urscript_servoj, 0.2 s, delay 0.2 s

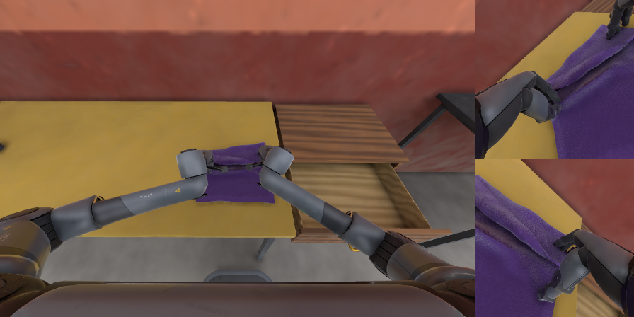R joints 18 33 -48 104 2 -67 58, 560 -108 209, 6 -1 -100, 100 3 6, 96, tips 17 -9 122, 29 106 123, 6 107 125, -18 107 121. L joints 29 50 -63 117 11 -73 78, 514 115 232, -1 0 -100, -100 -4 1, 0, tips 17 -43 121, 25 -58 124, 6 -59 124, -13 -55 121. Torso joints 686. Base. Head 0 53. Camera 124 0 822, 61 0 -80, 0 -100 0
servoj([0.3185, 0.5729, -0.8347, 1.8168, 0.0262, -1.1694, 1.0090]) # right
rq_move(0) # right
set_thumb([0.017, -0.009, 0.122]) # right
set_index([0.029, 0.106, 0.123]) # right
set_middle([0.006, 0.107, 0.125]) # right
set_ring([-0.018, 0.107, 0.121]) # right
servoj([0.5039, 0.8747, -1.0979, 2.0502, 0.1992, -1.2675, 1.3562]) # left
rq_move(255) # left
set_thumb([0.017, -0.043, 0.121]) # left
set_index([0.025, -0.058, 0.124]) # left
set_middle([0.006, -0.059, 0.124]) # left
set_ring([-0.013, -0.055, 0.121]) # left
set_torso([0.686])
set_base([0.000, 0.000, 0.0000])
set_head([-0.0007, 0.9200])

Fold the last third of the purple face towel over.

servoj([0.3489, 0.5659, -0.8260, 1.8069, 0.0959, -1.2174, 0.9742]) # right
set_thumb([0.018, -0.011, 0.122]) # right
set_thumb([0.020, -0.065, 0.111]) # left
set_index([0.024, -0.043, 0.118]) # left
set_middle([0.006, -0.052, 0.121]) # left
set_head([0.0003, 0.9194])
